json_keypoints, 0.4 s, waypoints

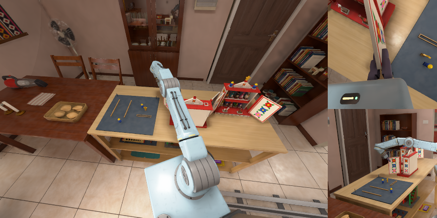R 664 -68 190, -59 -14 -80, -23 97 0, 5. Base. Head -19 49. Camera 14 159 769, 62 -21 -76, -32 -95 0
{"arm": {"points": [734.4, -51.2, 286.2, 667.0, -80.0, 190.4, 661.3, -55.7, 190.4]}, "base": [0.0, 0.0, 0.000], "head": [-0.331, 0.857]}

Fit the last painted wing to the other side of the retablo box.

{"arm": {"points": [732.8, -50.9, 277.5, 665.3, -77.5, 181.3, 660.7, -57.4, 181.2]}, "base": [0.3, 0.4, 0.000]}
